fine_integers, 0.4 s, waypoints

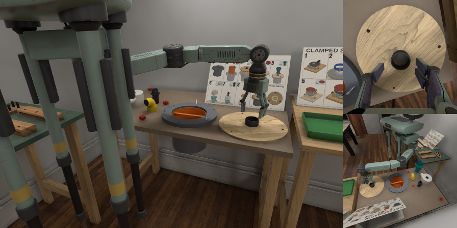R 222 -662 76, 0 1 -100, -76 -65 -1, 76. Base. Camera -599 -297 437, 92 -1 -40, -3 -100 -5
22181,-66178,7587,-28499,13037,18,7637,0,0,0

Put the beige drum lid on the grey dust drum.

22218,-66582,3289,-28674,12959,29,7635,4,-2,0
